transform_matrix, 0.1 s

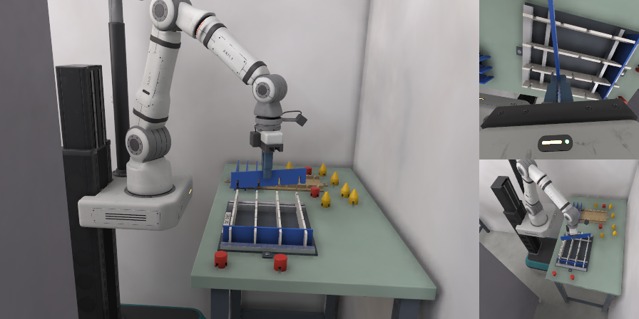R 437 -206 132, 0 1 -100, 30 -95 -1, 4. Camera 423 -1237 458, -6 96 -27, 100 6 2
matrix: 0.953 0.302 0.003 0.437 0.302 -0.953 0.010 -0.206 0.006 -0.008 -1.000 0.132; gripper: 0.004

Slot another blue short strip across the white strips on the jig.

matrix: 0.997 0.079 -0.003 0.436 0.079 -0.997 0.005 -0.268 -0.002 -0.005 -1.000 0.125; gripper: 0.000
